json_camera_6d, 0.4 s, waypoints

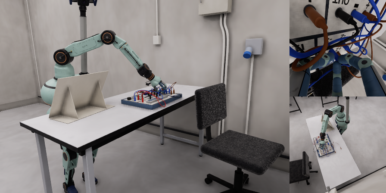R 160 -55 1704, 68 60 42, 59 -79 17, 7, tips 0 -17 146, 7 5 144, -8 3 143. Base. Camera 1174, -3 -97 -23
{"arm": {"position": [0.160, -0.055, 1.704], "rotation": [-0.438, -0.130, 0.890, 0.590, -0.789, 0.174], "gripper": 0.007, "thumb": [0.000, -0.017, 0.146], "index": [0.007, 0.005, 0.144], "middle": [-0.008, 0.003, 0.143]}, "base": [0.000, 0.000, 0.000]}

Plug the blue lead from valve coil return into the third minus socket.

{"arm": {"position": [0.160, -0.050, 1.705], "rotation": [-0.438, -0.131, 0.889, 0.590, -0.788, 0.175], "gripper": 0.000, "thumb": [0.000, -0.018, 0.146], "index": [-0.001, 0.002, 0.139], "middle": [0.001, 0.000, 0.138]}, "base": [0.000, 0.000, 0.000]}
